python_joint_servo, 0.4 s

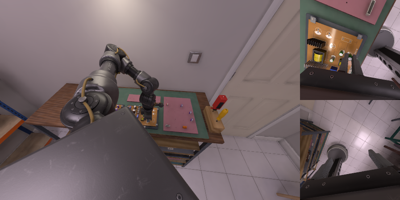R joints -25 136 25 109 -66 35 137, 451 -444 385, 0 0 -100, 0 -100 0, 110. L joints 89 65 -122 132 -65 -22 -64, 319 389 74, 0 0 -100, -58 -81 0, 12. Torso joints 841. Base. Head 54 47. Camera 97 65 687, 40 56 -73, 81 -59 0
right.servo_j([-0.445, 2.369, 0.431, 1.903, -1.156, 0.607, 2.389])
right.gripper.move(0.110)
left.servo_j([1.561, 1.138, -2.133, 2.310, -1.126, -0.378, -1.110])
left.gripper.move(0.012)
torso.move(0.841)
base.move(0.000, 0.000, 0.000)
head.move(0.942, 0.813)

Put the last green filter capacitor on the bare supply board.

right.servo_j([-0.444, 2.368, 0.431, 1.904, -1.156, 0.605, 2.389])
left.servo_j([1.511, 1.147, -2.140, 2.286, -1.092, -0.411, -1.260])
left.gripper.move(0.000)
head.move(0.939, 0.813)
